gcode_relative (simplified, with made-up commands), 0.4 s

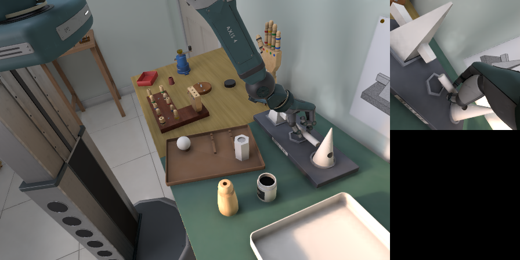R 707 -30 63, 16 -27 -95, 95 31 7, 4, tips 15 33 124, 16 60 125, 6 45 64. Camera 434 -569 602, -8 76 -65, 98 -4 -17

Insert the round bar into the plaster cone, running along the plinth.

G91 G1 X3.3 Y-8.8 Z-1.4 A-0.4 B0.7 C-0.2 S0.0
